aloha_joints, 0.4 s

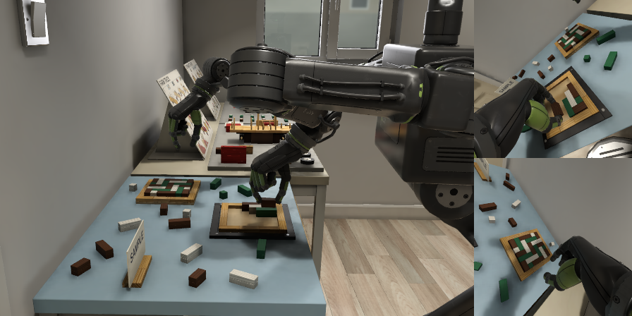R joints 72 48 -63 87 76 -66 1, 583 -225 121, 0 0 -100, 83 56 0, 15, tips 15 26 124, 16 68 125, 6 43 74, -10 40 66, -22 39 60. L joints 97 9 -109 129 -127 94 -52, 346 -6 59, 1 0 -100, -100 -9 -1, 16, tips 15 -24 124, 15 -66 125, 6 -45 62, -10 -43 56, -22 -41 51. Torso joints 320. Base. Camera 318 911 419, 10 -95 -28, -99 -11 1
[1.685, 0.163, -1.906, 2.243, -2.210, 1.649, -0.908, 0.17, 0.015, -0.024, 0.124, 0.015, -0.066, 0.125, 0.006, -0.045, 0.062, -0.010, -0.043, 0.056, -0.022, -0.041, 0.051, 1.259, 0.840, -1.101, 1.526, 1.334, -1.144, 0.020, 0.16, 0.015, 0.026, 0.124, 0.016, 0.068, 0.125, 0.006, 0.043, 0.074, -0.010, 0.040, 0.066, -0.022, 0.039, 0.060, 0.320, 0.000, 0.000, 0.000]

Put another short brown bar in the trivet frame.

[1.669, 0.156, -1.923, 2.241, -2.226, 1.648, -0.897, 0.01, 0.015, -0.035, 0.122, 0.016, -0.056, 0.122, 0.006, -0.045, 0.062, -0.010, -0.044, 0.055, -0.022, -0.041, 0.051, 1.258, 0.839, -1.101, 1.525, 1.333, -1.143, 0.020, 0.16, 0.015, 0.025, 0.124, 0.015, 0.069, 0.126, 0.006, 0.044, 0.074, -0.010, 0.040, 0.066, -0.021, 0.039, 0.059, 0.320, 0.000, 0.000, 0.000]
